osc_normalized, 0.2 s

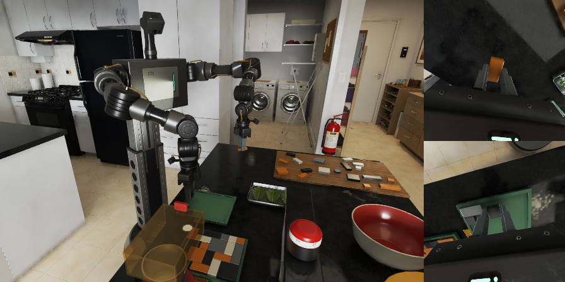R 589 -217 954, 0 0 -100, -45 90 0, 25. L 521 209 1011, 0 -1 -100, 86 -52 0, 25. Base. Camera 1210 -728 1496, -65 67 -36, 72 70 0

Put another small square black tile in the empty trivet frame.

[0.000, -0.003, -0.068, 0.004, 0.000, 0.005, 0.62, 0.000, 0.000, 0.000, 0.000, 0.000, 0.000, 0.62, 0.000, 0.000, 0.000]
